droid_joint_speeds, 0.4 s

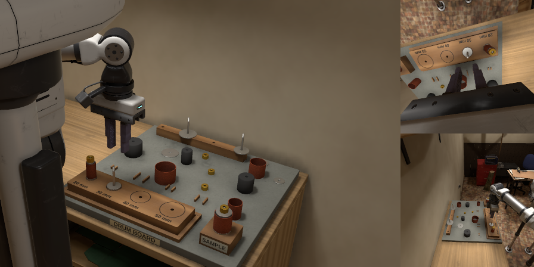R joints -79 94 77 139 78 95 120, 547 52 961, 0 0 -100, 1 100 0, 26. Torso joints 630. Base. Camera -163 -486 1455, 80 38 -46, 46 -89 7

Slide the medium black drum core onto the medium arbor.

[0.51, 0.01, 0.21, -0.58, 0.18, -0.06, 0.09, 0.64, 0.000, 0.000, 0.000, 0.000]
